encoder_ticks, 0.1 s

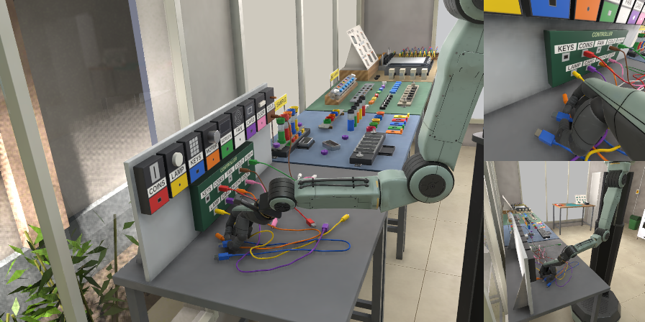R joints 27 5 84 -30 -54 91, 571 -316 862, 52 -3 -85, -11 -99 -3, 3, tips 22 40 128, 24 69 131, 8 53 76, -14 51 70. Torso joints 781. Base. Camera 825 767 1550, -26 -89 -36, -95 31 -8
2350,2104,3009,1706,1439,3088,3,22,40,128,24,69,131,8,53,76,-14,51,70,781,0,0,2048

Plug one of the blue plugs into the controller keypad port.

2331,2104,3073,1684,1346,3111,0,24,58,119,28,51,120,8,53,76,-14,51,68,781,0,0,2048
